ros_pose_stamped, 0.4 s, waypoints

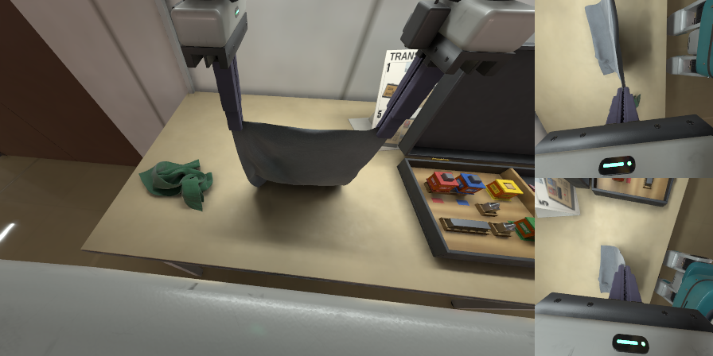R 413 -174 1065, 0 0 -100, -100 0 0, 2. L 411 93 1062, 1 0 -100, -100 0 -1, 2. Base. Head 6 54. Camera 142 7 1268, 58 6 -81, 10 -100 0
right_pose: {position: {x: 0.4125, y: -0.1739, z: 1.0653}, orientation: {x: -0.706, y: 0.708, z: 0.000, w: 0.002}}
right_gripper: {position: 0.0024}
left_pose: {position: {x: 0.4107, y: 0.0929, z: 1.0619}, orientation: {x: -0.706, y: 0.708, z: -0.003, w: 0.003}}
left_gripper: {position: 0.0025}
base: {forward: 0.0000, left: 0.0000, turn_left: 0.000}
head: {pan: 0.100, tilt: 0.950}

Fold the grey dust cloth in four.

right_pose: {position: {x: 0.3764, y: -0.1740, z: 1.0296}, orientation: {x: -0.706, y: 0.708, z: 0.002, w: 0.001}}
right_gripper: {position: 0.0000}
left_pose: {position: {x: 0.3746, y: 0.0923, z: 1.0276}, orientation: {x: -0.706, y: 0.708, z: -0.002, w: 0.002}}
left_gripper: {position: 0.0022}
base: {forward: -0.0001, left: -0.0001, turn_left: 0.000}
